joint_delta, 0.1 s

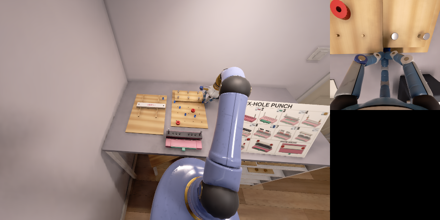R joints 9 55 -10 67 25 60 1, 650 -89 31, 8 23 -97, 88 -47 -4, 0, tips 0 -9 145, 7 3 145, -7 3 145. Torso joints 595. Base. Head 5 52. Camera 14 157 703, 62 5 -78, 8 -100 0

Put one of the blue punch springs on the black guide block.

R500502500495500502501505t500498502i503502502m497502502 B500500500 E500500
